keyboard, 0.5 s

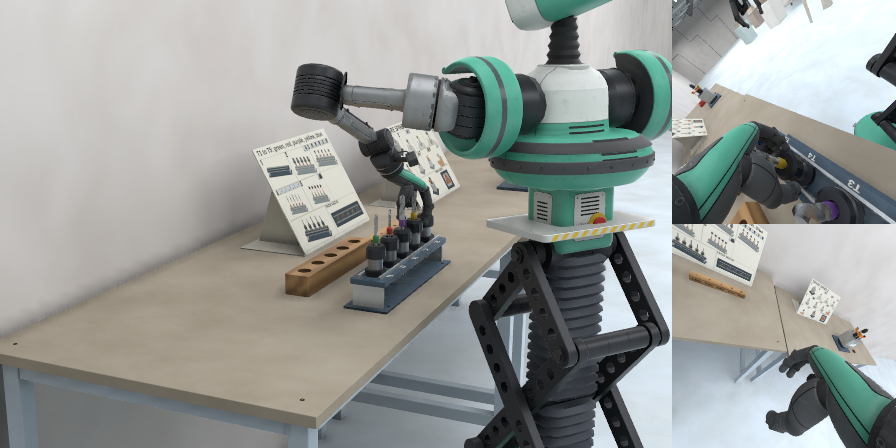R 667 411 2415, 0 100 -1, -54 0 84, 58, tips 15 10 124, 24 83 125, 6 83 125, -10 40 66, -22 40 59. L 181 541 2200, 0 100 -1, -79 -1 -62, 48, tips 15 -16 125, 24 -78 125, 7 -79 125, -10 -40 66, -21 -40 59. Base. Camera 1473, 0 24 97, 100 0 0

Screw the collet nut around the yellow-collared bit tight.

L> d1 s1 q30 little 0 1 1
